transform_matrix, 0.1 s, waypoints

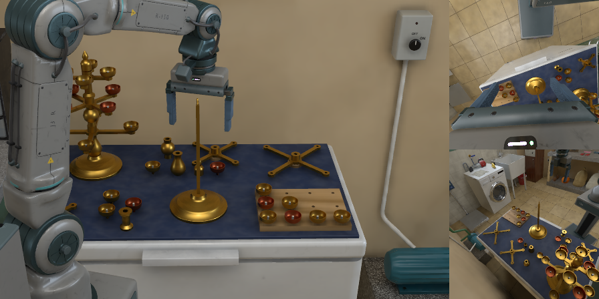R 412 -191 386, 0 0 -100, 0 100 0, 110. Base. Camera -792 -536 1019, 85 20 -49, 24 -97 1
matrix: -1.000 0.000 0.001 0.412 0.000 1.000 0.000 -0.191 -0.001 0.000 -1.000 0.386; gripper: 0.110
base: 0.000 0.000 0.000

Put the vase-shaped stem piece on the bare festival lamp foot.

matrix: -1.000 -0.001 -0.001 0.415 -0.001 1.000 -0.001 -0.191 0.001 -0.001 -1.000 0.385
base: 0.075 0.005 0.154
